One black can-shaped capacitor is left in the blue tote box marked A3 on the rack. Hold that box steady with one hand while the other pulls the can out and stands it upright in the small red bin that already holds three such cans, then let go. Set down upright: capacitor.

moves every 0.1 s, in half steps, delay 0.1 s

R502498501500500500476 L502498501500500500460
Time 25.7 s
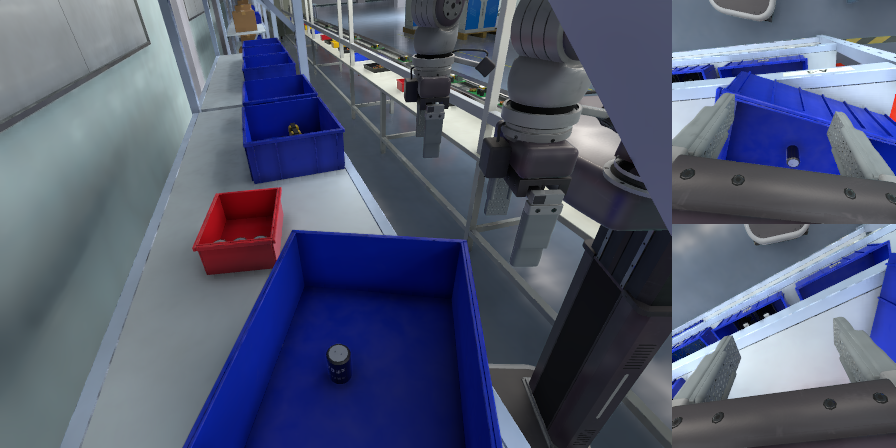C534 R542568414501600500492500400094e587464438 L550567339500600501493501400093e595459354

R497500492499498502500 L503500499502496501460
R490502477500494506500 L504502495502490501473
R477504453500488511500 L503504486506484500500
R463506428501480515500 L504506478509474499500
R454508412499476519500 L504508474511468500500
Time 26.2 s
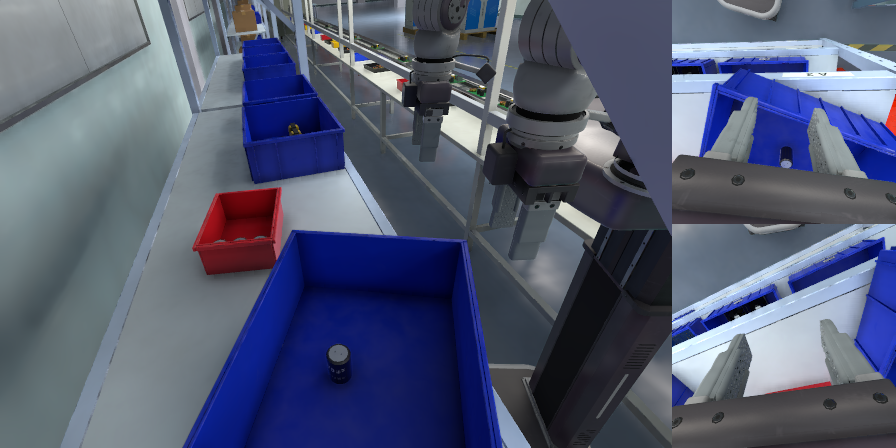C534 R536569401492600500504501400070e585467433 L551569335500600506509506401052e593459352

R450508402499474521500 L502510471512466502500
R448508399496474522500 L500510472512464502500
R450508402494474521500 L499510474511464504500
R450506402494474521500 L498510476511464504500
R450506402494474521500 L497508475511464504500
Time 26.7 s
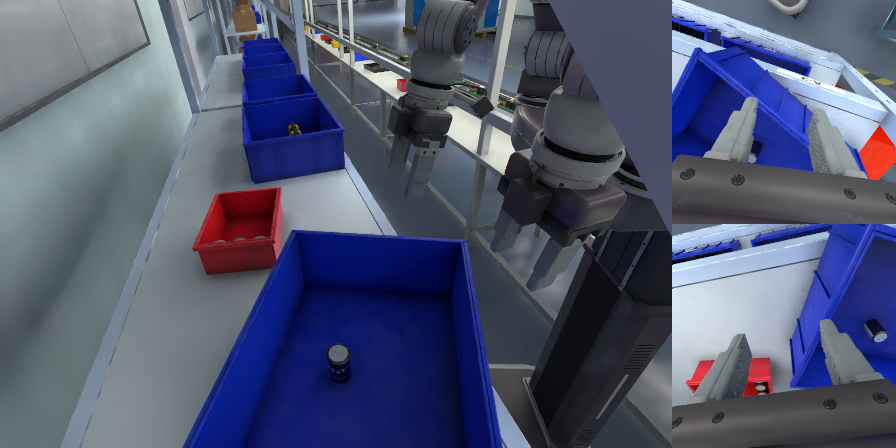C534 R523571376476597494525501403070e579476418 L550572328493598516538517409052e590461345

R450508402491474522500 L494508476511464506500
R450512400490474522500 L490508477510464508500
R451518402490474522500 L490508477510466508500
R451526404490472522500 L489506479510466508500
R453538409488472521500 L485506477507464509500
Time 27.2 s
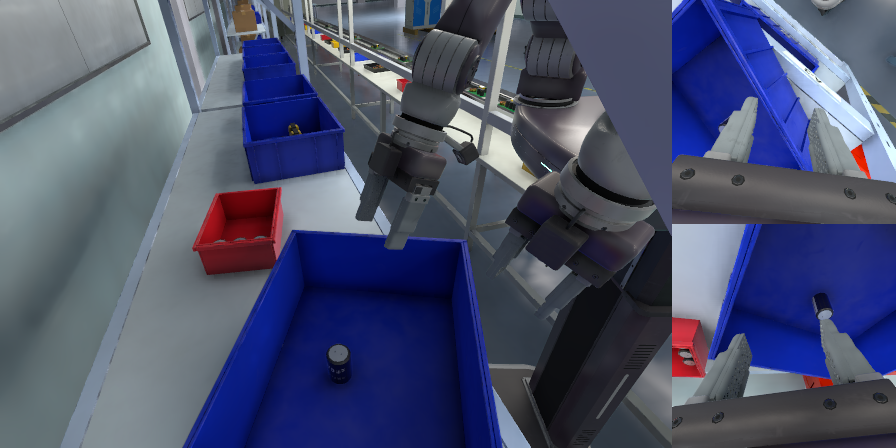C534 R508577346461589478550501414070e572491406 L546575320479595522566530432052e588464338

R457552417487472518500 L483508478507464509500
R464566433487476517500 L483508478508464512500
R472576449487480517500 L480506480507466511500
R482570468489484513500 L477506481507466511500
R490552486493490508500 L477506481506464513500
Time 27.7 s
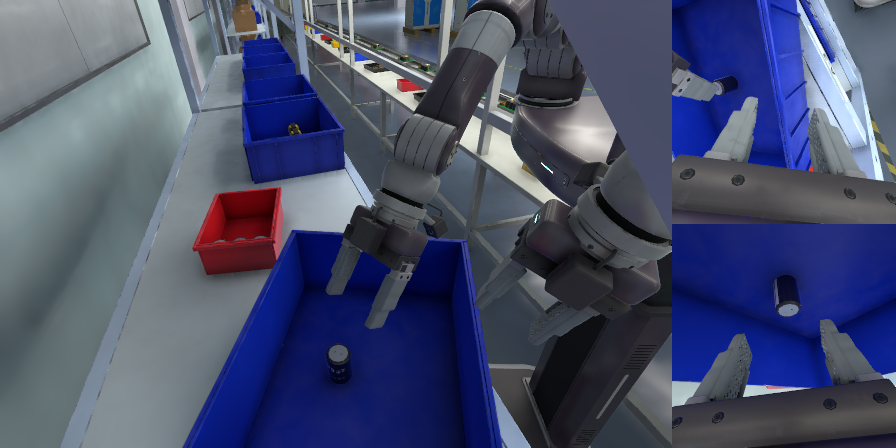C534 R500596331456581462566500425070e566512398 L540577313463591519582542460052e587467333

R497530497496494505500 L475506482504464512500
L474504484504466512500
L479502488503472510500
L485502490502480507500
L491500495499490504500
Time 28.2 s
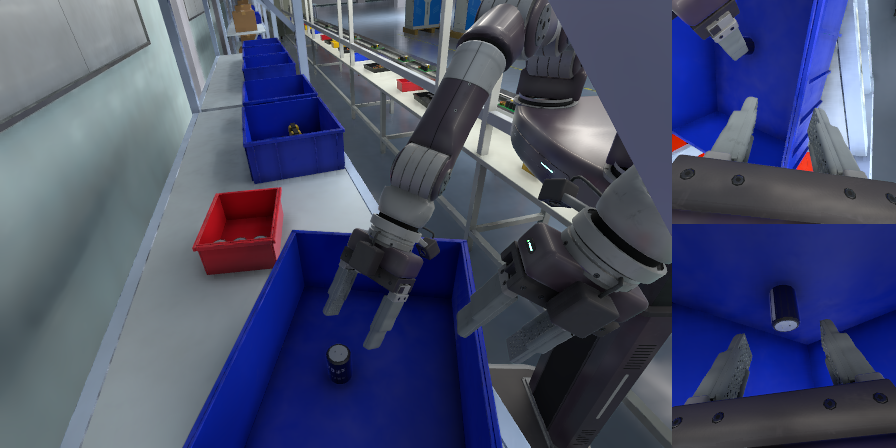C534 R500599331455580460567501426070e565516397 L534579309452587510585549483052e586470331

hold
L503496503499500502500
hold
hold
hold
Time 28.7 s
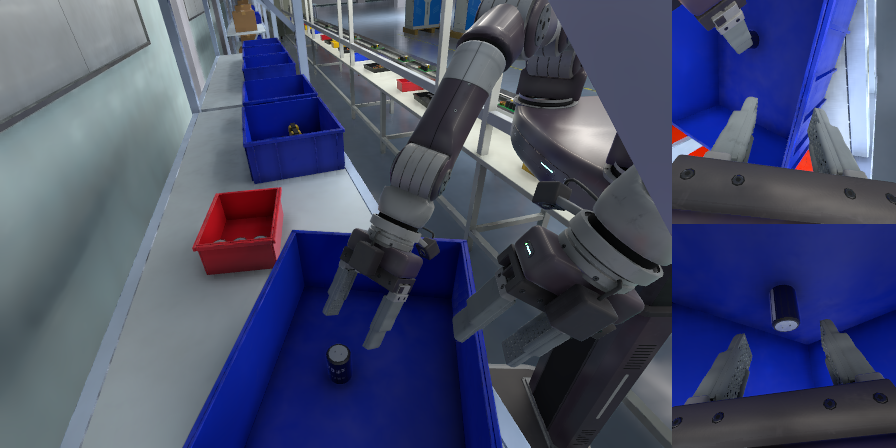C534 R499599331455580460567501426070e565516397 L534579309451587510585550483052e586470331

L501498503
hold
R505496504 L502496505
hold
hold
hold
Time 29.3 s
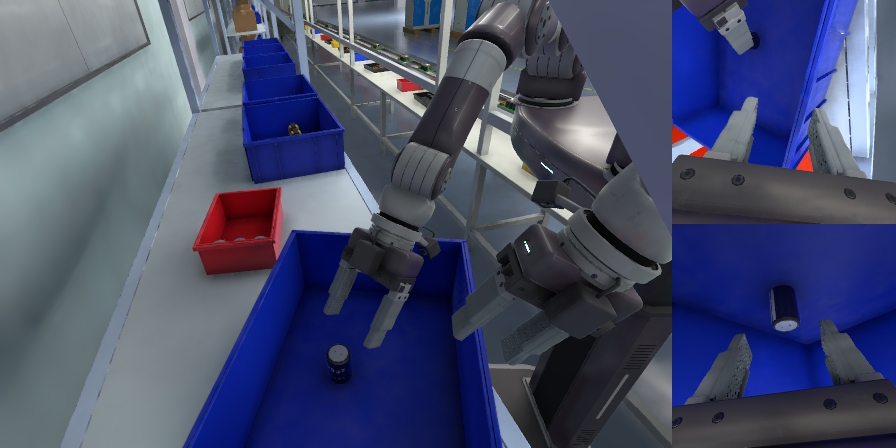C534 R500598331455580460567500426070e565515398 L534579309451587510585550483052e586469331

R501498503 L501500503
R496506499 L501512503
R494514493498500499500 L499524502
R491520490 L499536502
R488524487 L499544502
R488526487 L501540503
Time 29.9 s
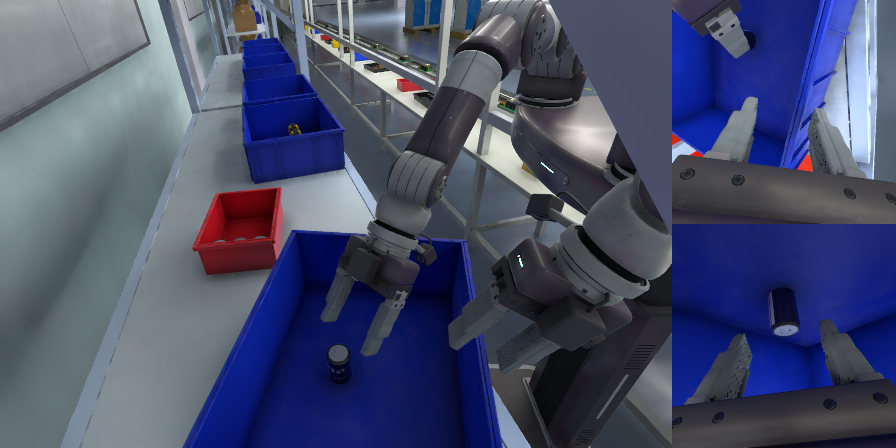C534 R497603328456580460567500426070e564523396 L533587309451587510585550483052e583475328

R490526488 L503530503499500502460
R491524490 L503514503499498502460
R492522493 L503502503500498500479
R493514495 L503496503500500500500
R494512498
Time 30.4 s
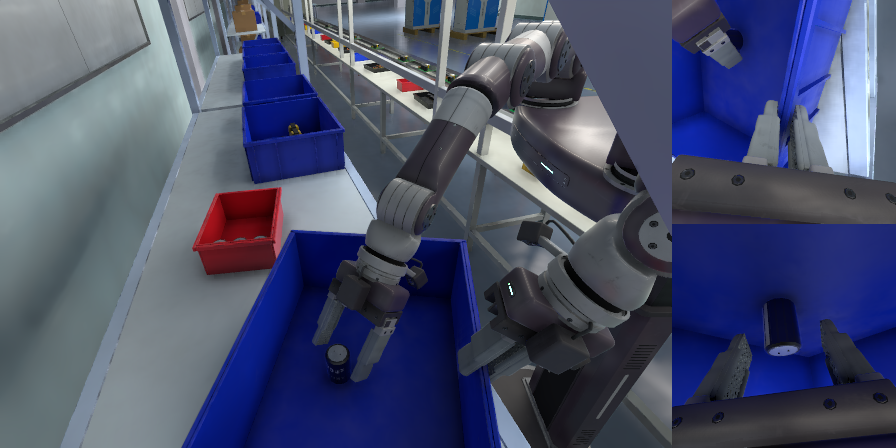C534 R494610325456580460567500426070e563536395 L533591309452587509586549483015e581478326

hold
R504500501
hold
R503498503500500500460
R503496503500500500460
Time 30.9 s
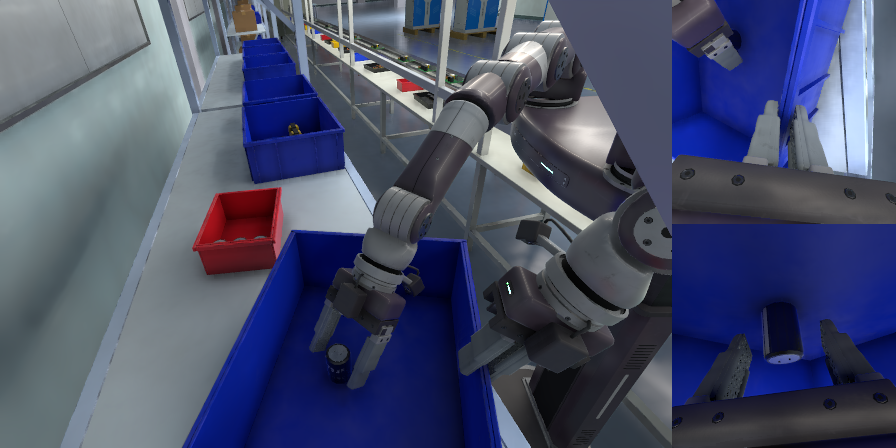C534 R493611324456580460567500426055e563539395 L533591309453588509586548483015e581478326

R503496503500500500474
hold
hold
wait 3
R505496504
hold
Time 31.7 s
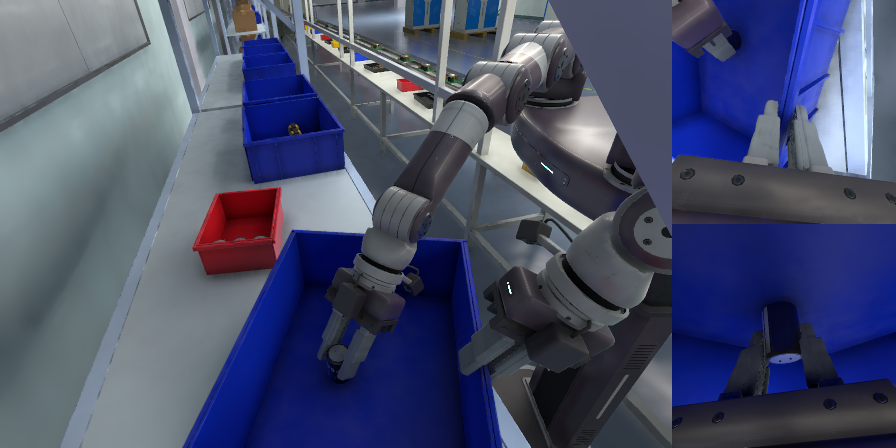C534 R493611324456580460567500426033e563539395 L533591309453588509586548483015e581478326

R505496504
hold
hold
R503484503
R502464505499502502500
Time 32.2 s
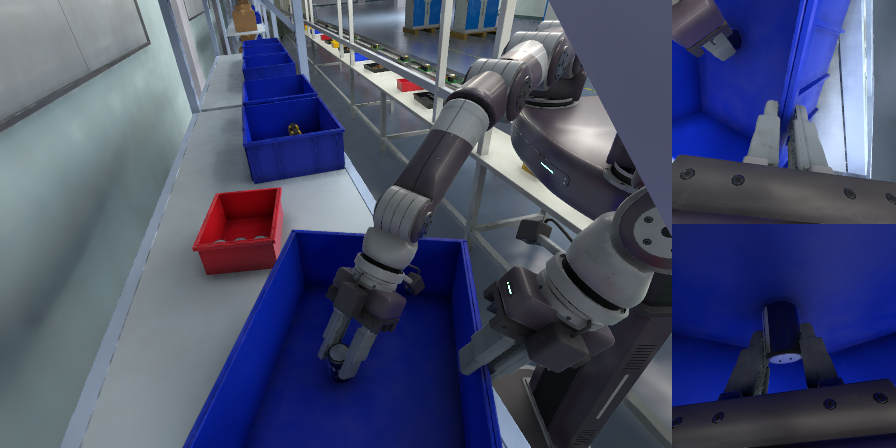C534 R494611325456580460567500426033e563537395 L533591309453588509586548483015e581478326

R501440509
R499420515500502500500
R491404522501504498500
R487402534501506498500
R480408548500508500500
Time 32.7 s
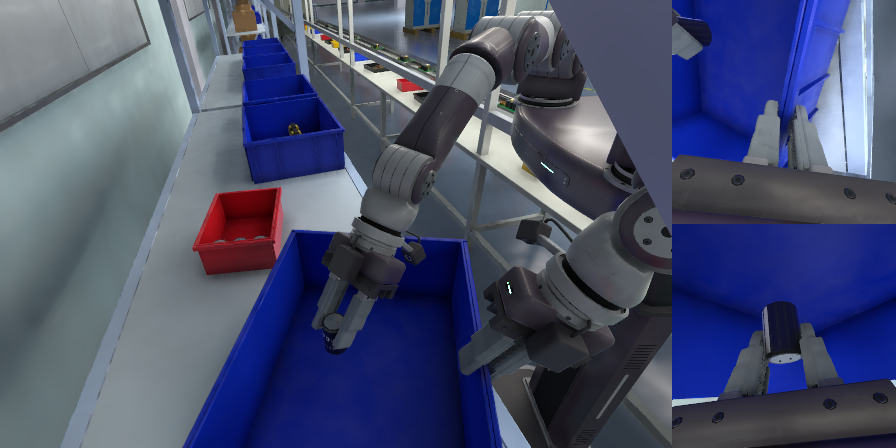C534 R492591328454580461565500424033e563517398 L533591309453588509586548483015e581478326

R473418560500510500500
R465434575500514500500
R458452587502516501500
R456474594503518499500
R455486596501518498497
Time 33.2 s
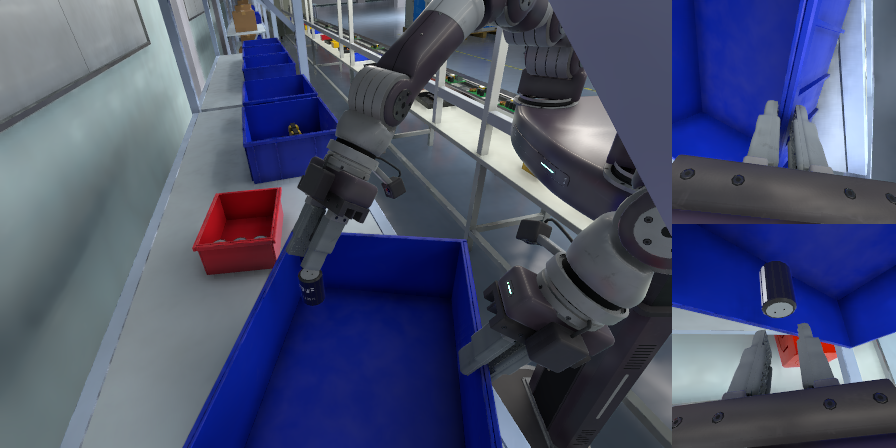C534 R481574349450580467554500416029e560502409 L533591309453588509586548483015e581478326

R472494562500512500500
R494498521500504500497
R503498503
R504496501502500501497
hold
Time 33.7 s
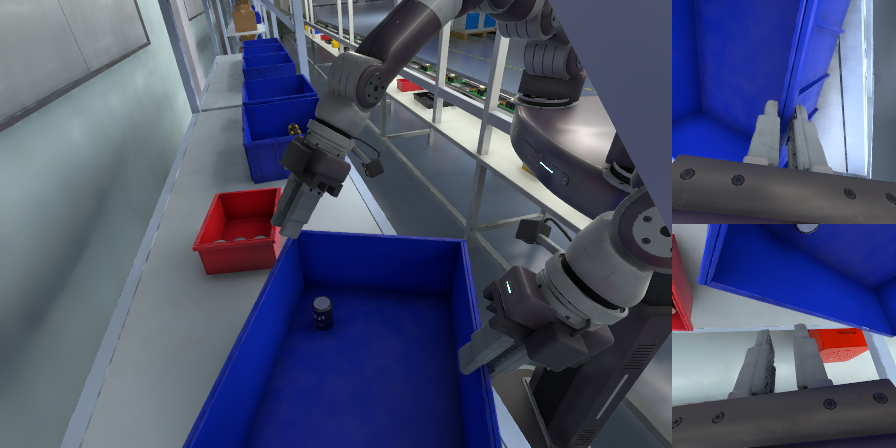C534 R477573357448580470550500413020e559501412 L533591310453588509586548483015e581478326

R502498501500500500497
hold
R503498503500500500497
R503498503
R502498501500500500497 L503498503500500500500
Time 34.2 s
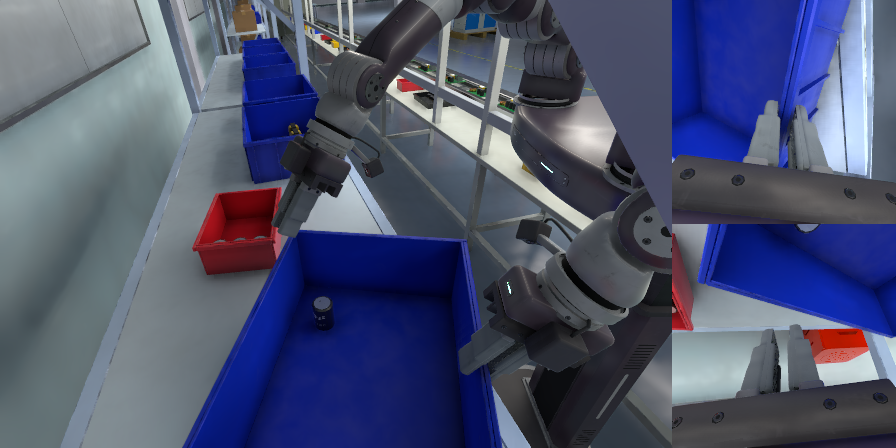C534 R477573357448580470550500413014e559501412 L533591310453588509586548483015e581478326

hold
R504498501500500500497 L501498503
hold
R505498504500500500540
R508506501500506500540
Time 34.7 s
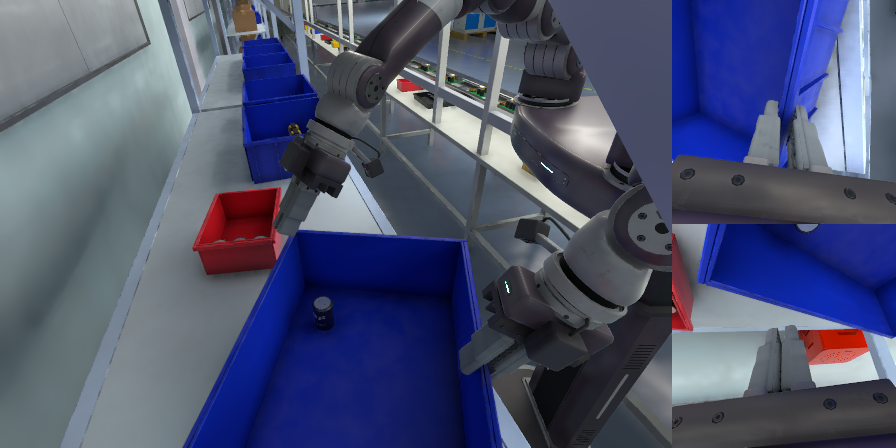C534 R477573356448580470550500413005e559501412 L533591310454588509587547483014e580477326

R512514496500512500540
R520524493500518500525
R527532491499522502500
R531536491499524502500
R532538489500526500500
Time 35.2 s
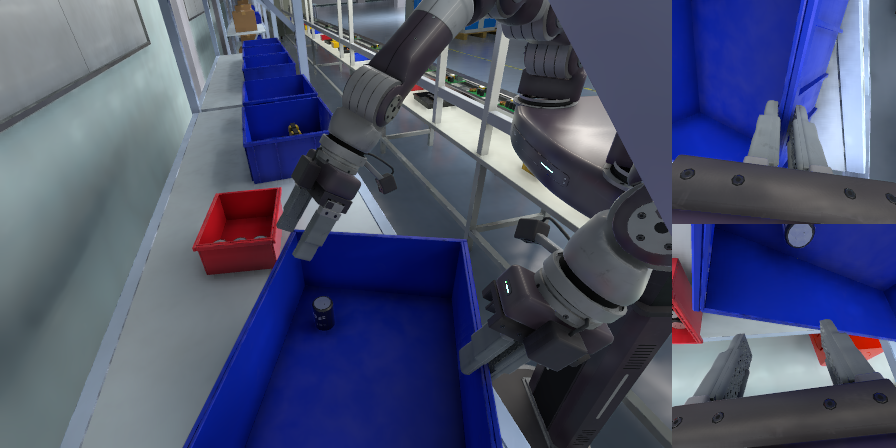C534 R482580355444580478536500407070e562504407 L533591310454589509587547483014e580477326

R530538490500528500500
R530536490497528501500
R531536491497526501500
R531536491500526500500
R531538491500526500500
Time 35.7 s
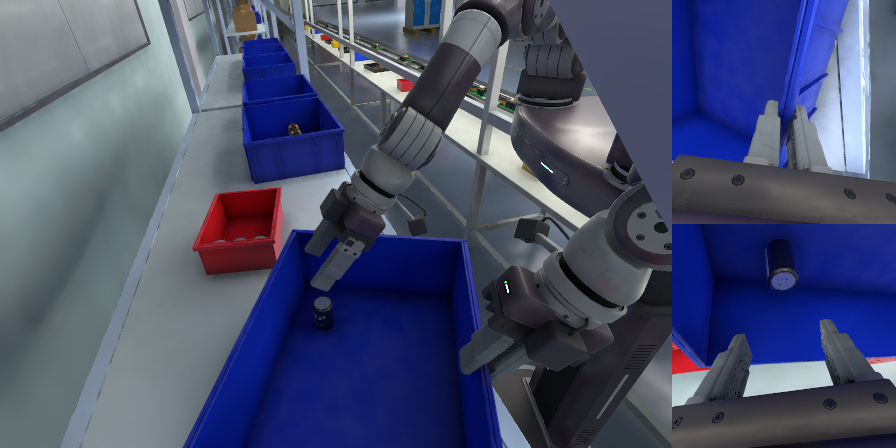C534 R489591351440580493512500401070e566512399 L533591310454589509587546483014e580477327

R530536490500526500500
R526528493500520500500
R519518496500514500500
R511508500
hold
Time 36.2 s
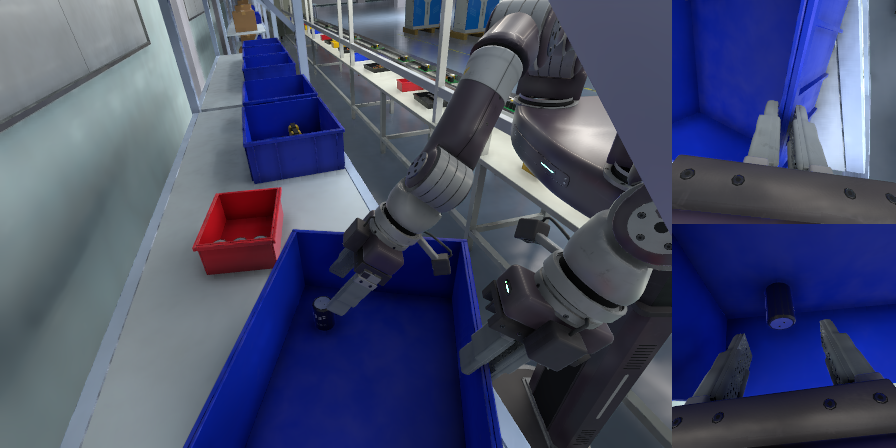C534 R495599349440580504493500400070e568520394 L533591310454589509587546483014e580477327

hold
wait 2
R501500503
hold
R502498501
hold
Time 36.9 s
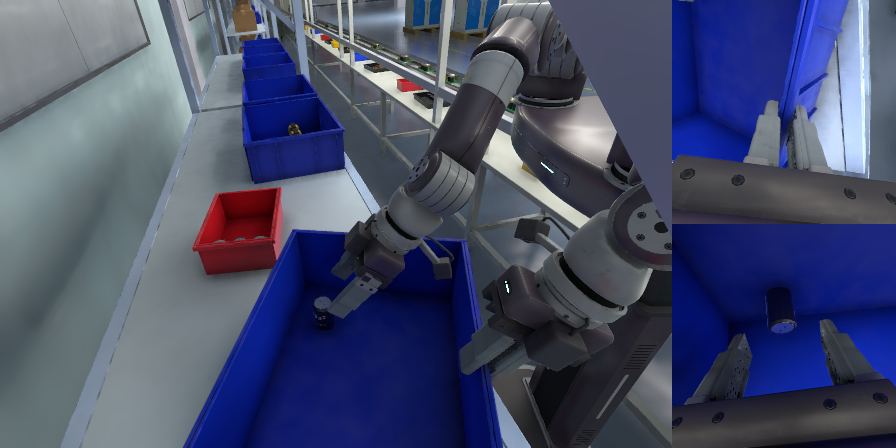C534 R495599349440580504493500400070e568520394 L533591310454589509587546483014e580477327

hold
hold
R493508506
R485520507500502500500
R477528509
R475530510
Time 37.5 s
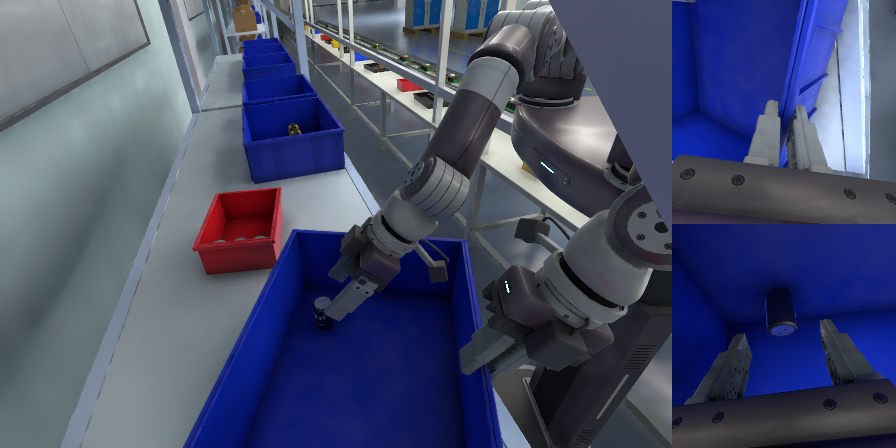C534 R493602349441580505492500400070e566526394 L533591310454589509587546483014e580477327

R477532509
R481530506
R485526505499502502500
R492518505
R497508503
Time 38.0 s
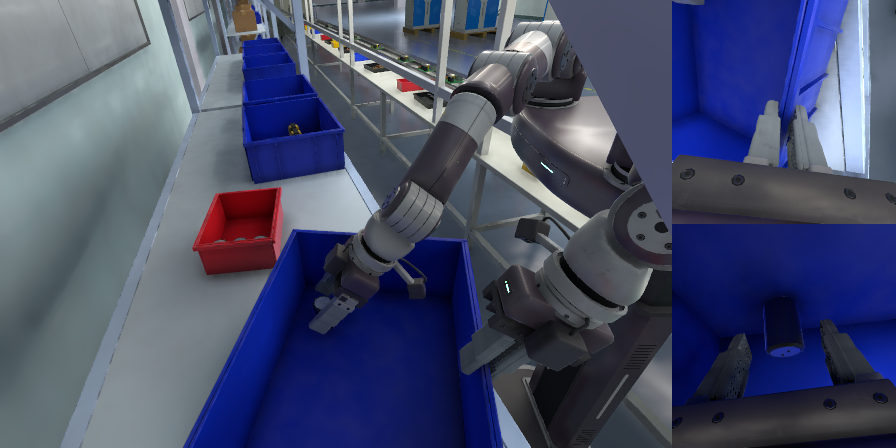C534 R486611351441580506491500400070e564538395 L533591310454589509587546483014e580477327

hold
hold
R504496501500498500460
R503496503500500500460
R503498503498500499465
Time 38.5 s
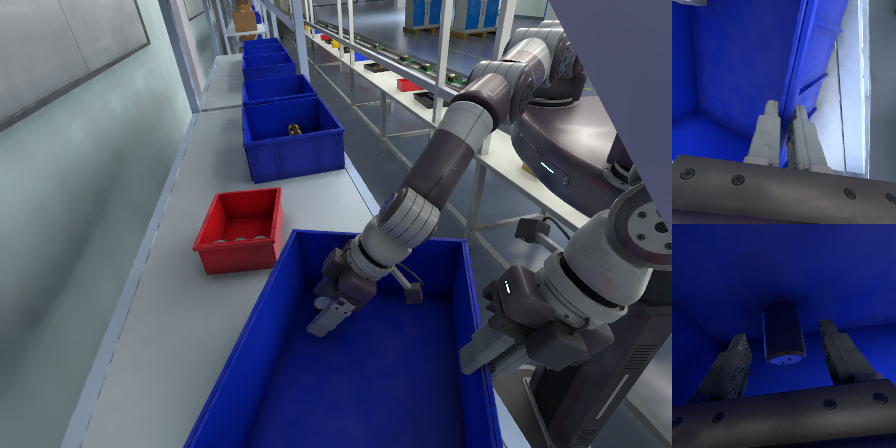C534 R486611350440580505492500400049e564539395 L533591310454589509587546483014e580477327

hold
R503498503500500500500
hold
hold
R502484501
R502464501
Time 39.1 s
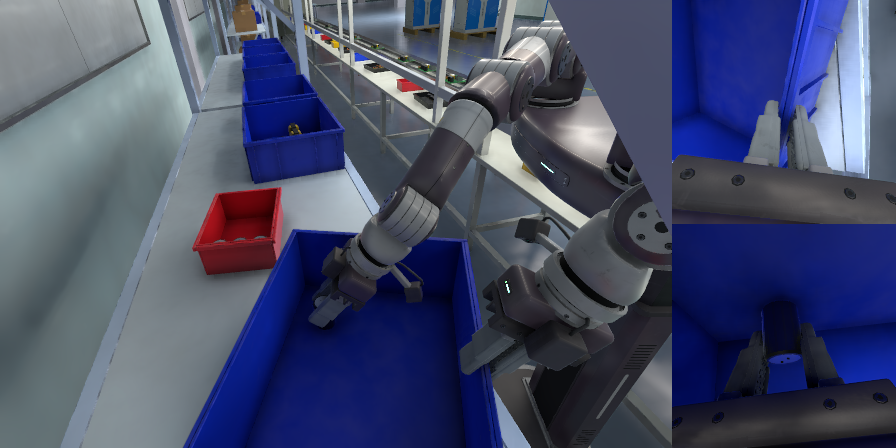C534 R486611351441580505491500400034e564538395 L533591310454589509587546482014e580477327

R502434501
R501412503
R503396503
R502392505
R494394517502500501500
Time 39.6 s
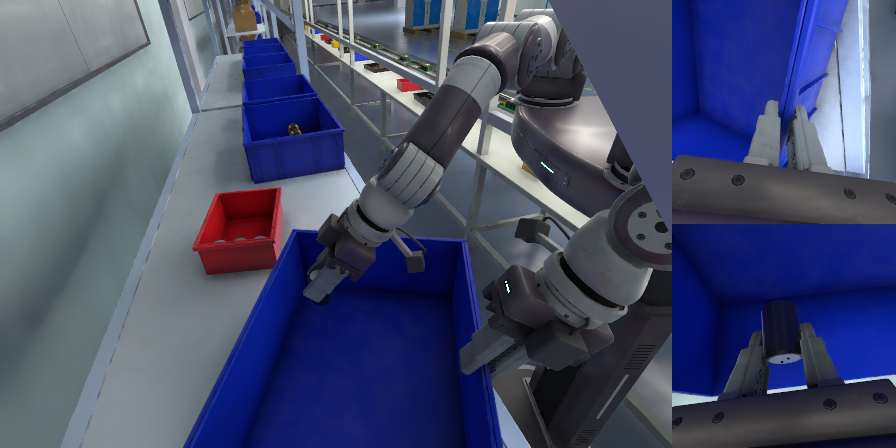C534 R486587350440580505492500400034e565519396 L533591310454589509587546482014e580477327

R483402534502498501500
R468426561500496500500
R456454582500496500500
R450478592500494500500
R447492593500494500500
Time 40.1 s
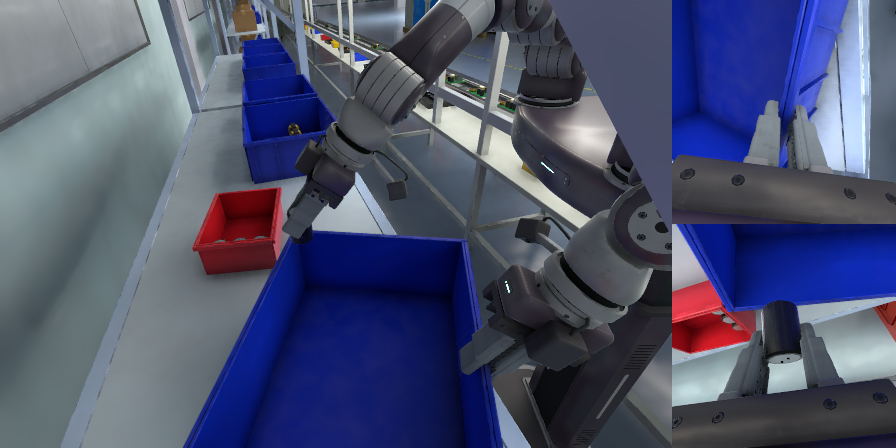C534 R478571364440580503495500400034e561504408 L533591310454588509587547482014e580477326

R447500595500494500500
R449502594500494500500
R449502594
R449504596500496500500
R449510594499494502500
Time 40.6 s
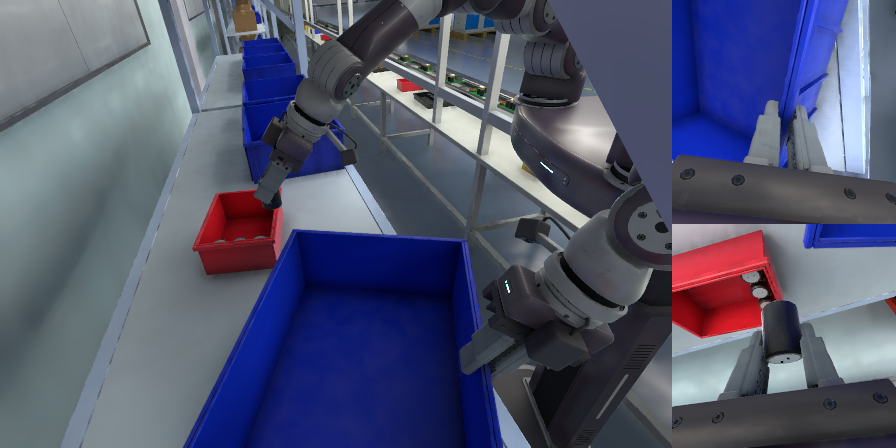C534 R462572390441581500500500400034e553502422 L533591310454589509587547482014e580477326

R450516592501494503500
R451528590502494501500
R452538587500494500500
R459546581499496502500
R465548570499496502500
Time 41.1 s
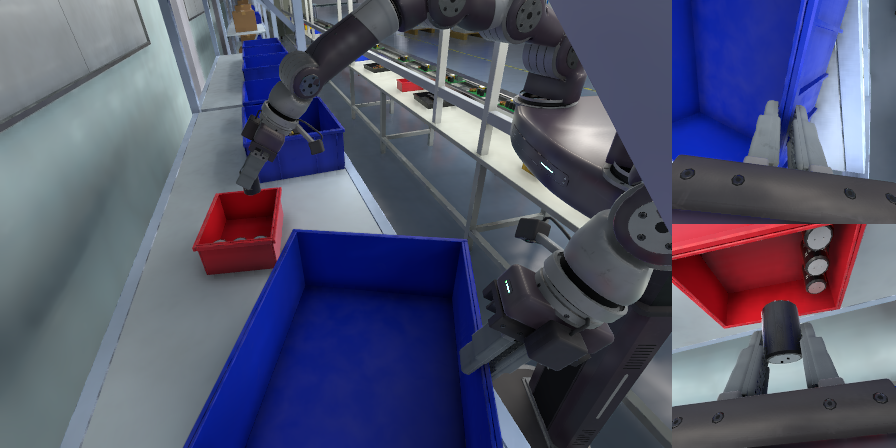C534 R448580414441580496506500400034e544511435 L533591310454589509587547482014e581477326

R475540550
R485528533500498500500
R494514515
hold
R504498501
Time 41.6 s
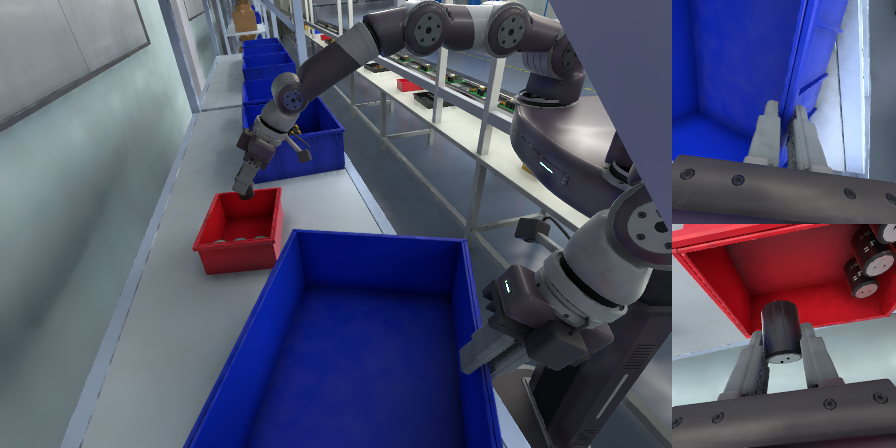C534 R442589423441580495508500400034e541519439 L533591310454589509587547483014e581477326

hold
R504500501
R503512503
R503526503
R504544501
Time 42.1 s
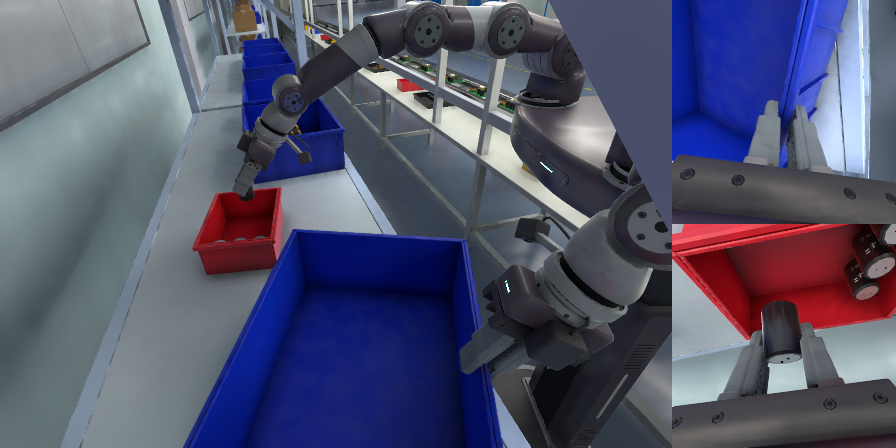C534 R442592423441580495508500400034e540521439 L533591310454589509587547483014e581477326

R504560501
R503564503501500503500
R503560503
R504548501
R504532501
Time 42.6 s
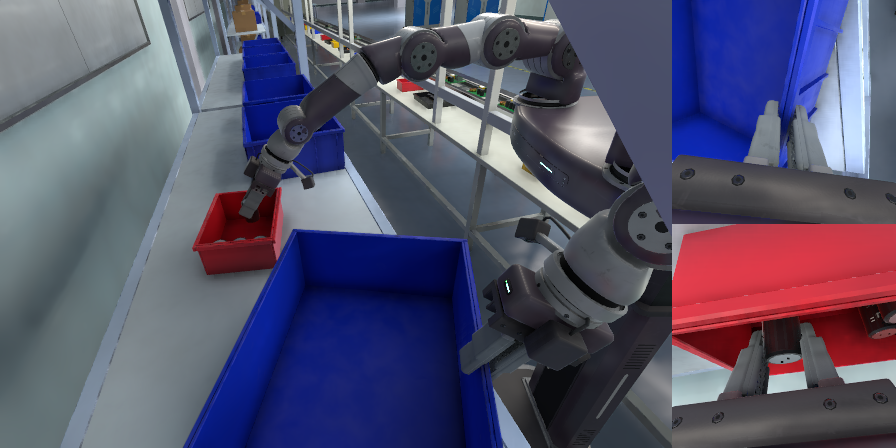C534 R442607423440580496508501400034e539533439 L533591310454589509587547483014e581477326

R504520501
R504512501
R502504501
hold
R503502503
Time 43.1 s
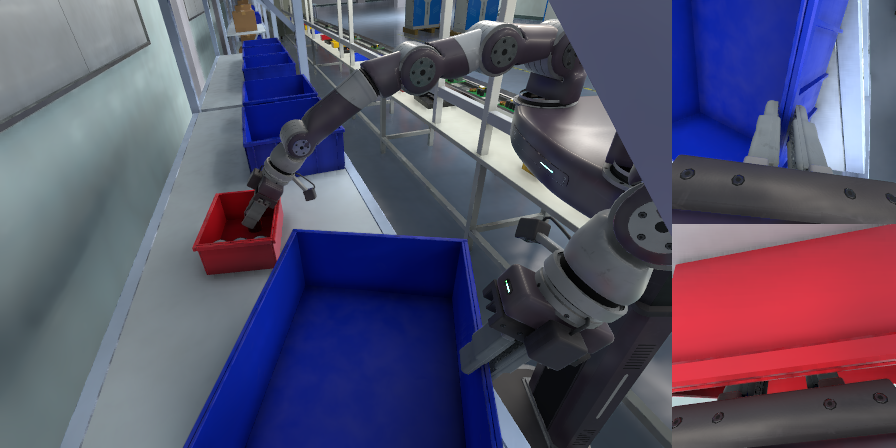C534 R442611423440580495508501400034e539536439 L533591310454588509587547483014e580477326

hold
R503502503500500500520
hold
hold
hold
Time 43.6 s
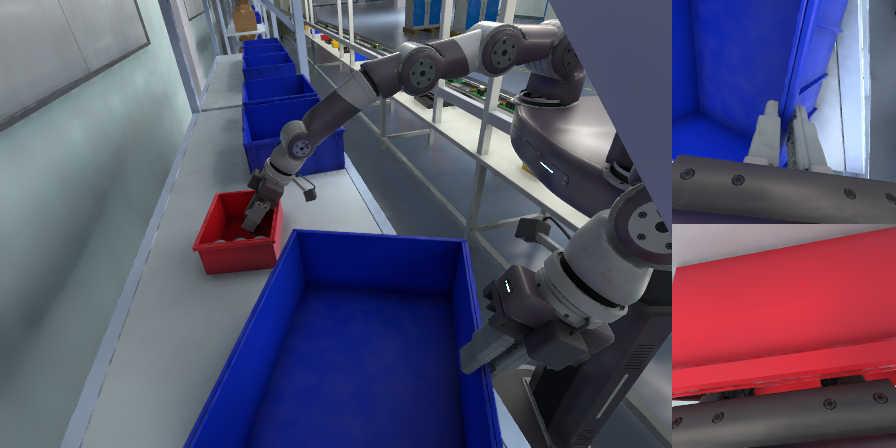C534 R442612424440580495508500400054e539537439 L533591310454588509587547483014e581477326

R504496501 L500498500500500504525
R504486501
R504470501
R508448501
R518432505 L504494501
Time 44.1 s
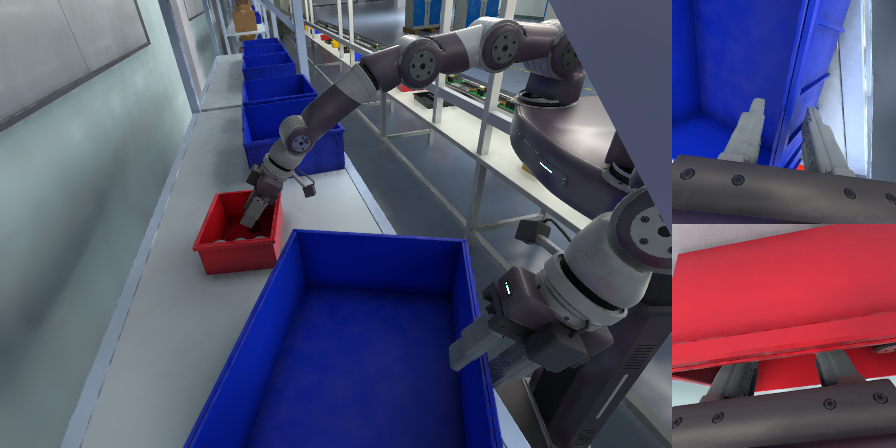C534 R443606423440580495508501400054e539530439 L533591309453588510586548483039e581478326

R536424505 L503482503
R555424506 L505466504
R574434507 L511444506
R586448509 L519430512
R586458509 L538440525
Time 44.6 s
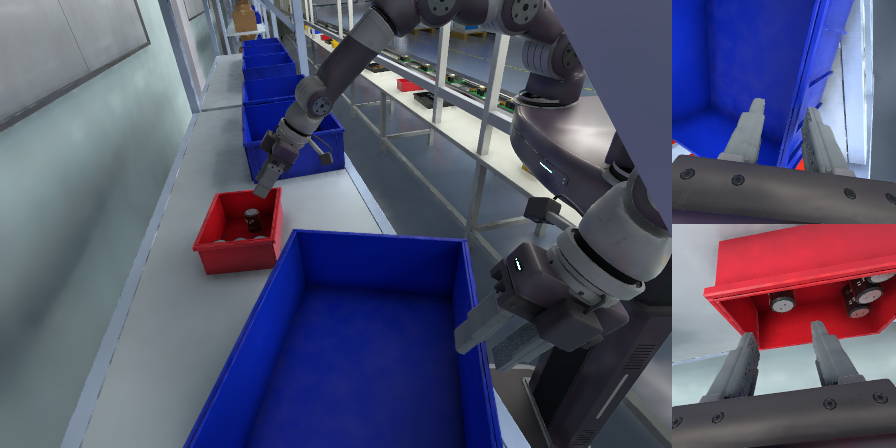C534 R458588425439579495508501400054e549502440 L535580310453588509586548483039e586470332

R579464506 L554458538
R561474504 L549474536
R540482502 L533486525
R521492501 L517494513
hold
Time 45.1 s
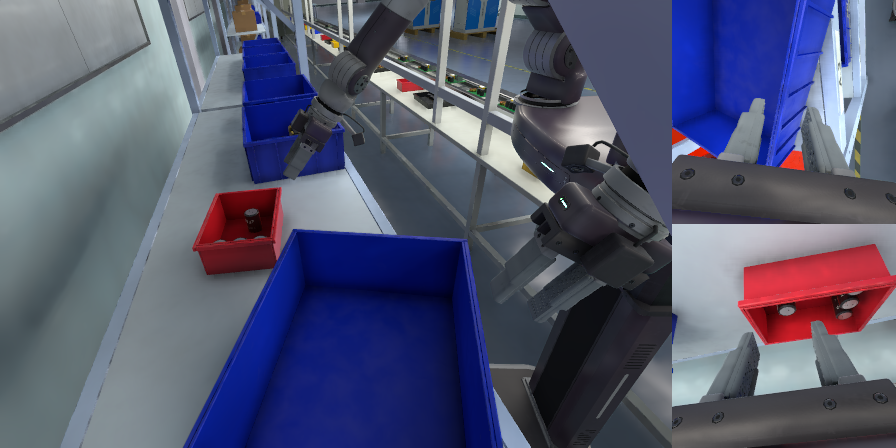C534 R472582426440580495508501400054e558492441 L545574317452587509586548483039e595464340

hold
hold
hold
L505498504
hold
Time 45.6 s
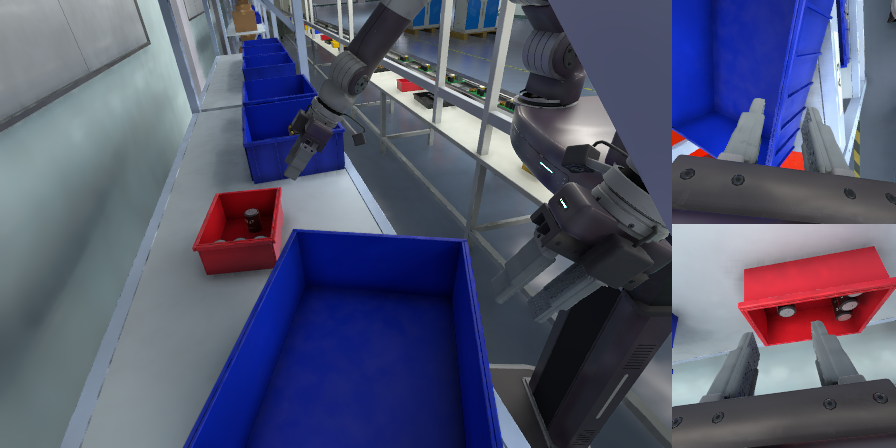C534 R471582426440580495508501400054e558492441 L545574317453588510586548483039e595464340

R503498503
R503498503
hold
R504498501 L504498501
hold
hold
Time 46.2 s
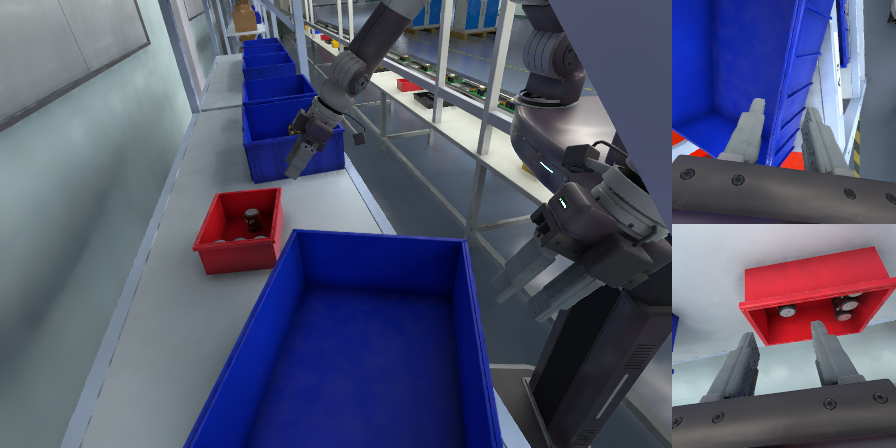C534 R472582426440580495508501400054e559491441 L545574317453588510586548483039e595464340

hold
hold
hold
hold
hold
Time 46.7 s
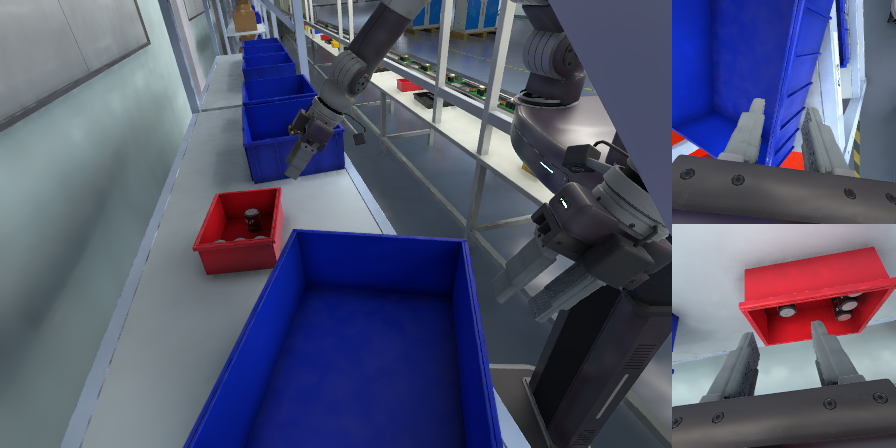C534 R472582426440580495508501400054e559491441 L545574317453588510586548483039e595464340

hold
hold
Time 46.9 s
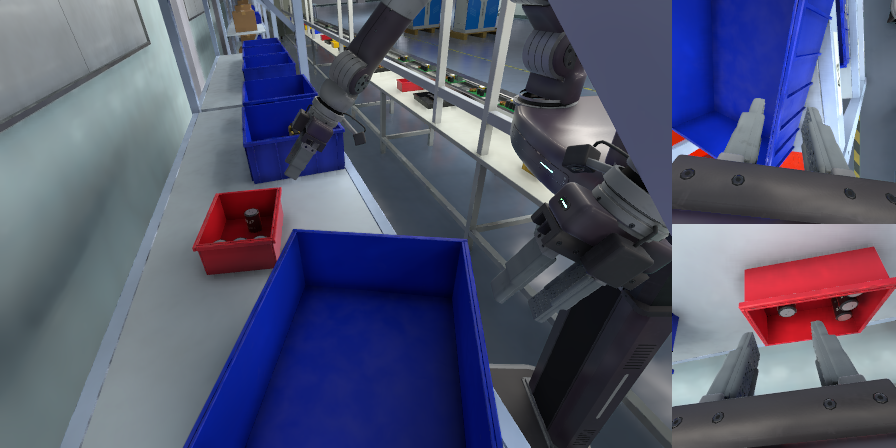C534 R472582426440580495508501400054e559491441 L545574317453588510586548483039e595464340

hold
hold
hold
hold
hold
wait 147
done
